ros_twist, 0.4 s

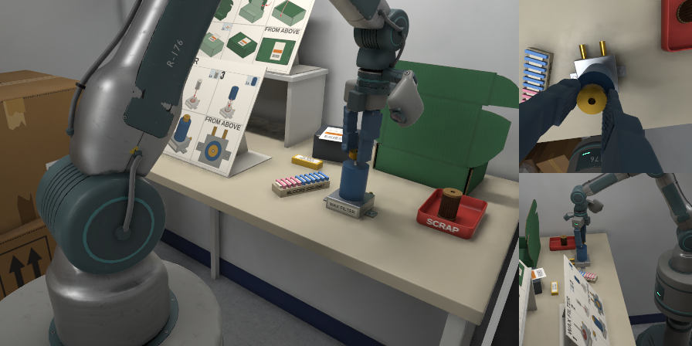R 558 -124 133, -1 0 -100, -45 -89 1, 32. Camera -201 -416 432, 74 54 -41, 60 -80 3

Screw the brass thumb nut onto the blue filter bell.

twist: {linear: {x: -0.002, y: 0.000, z: -0.014}, angular: {x: 0.00, y: 0.00, z: 0.00}}
gripper: {position: 0.027}
